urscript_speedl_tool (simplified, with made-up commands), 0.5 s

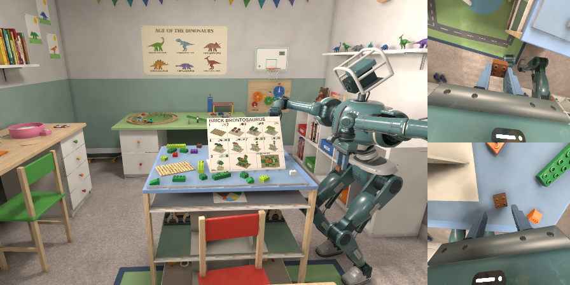R 369 510 1544, -1 100 1, -37 -1 93, 54. L 576 454 1069, 0 100 1, -12 -1 99, 30. Base. Camera 584, 0 31 95, 100 0 0

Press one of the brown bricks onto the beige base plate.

right: speedl(in_tool([0.007, 0.008, 0.067, 0.01, 0.00, 0.07]), a=5)
right: rq_move(131)
left: speedl(in_tool([0.000, 0.000, 0.000, 0.00, 0.00, 0.00]), a=5)
left: rq_move(255)
set_base([0.000, 0.000, 0.000])
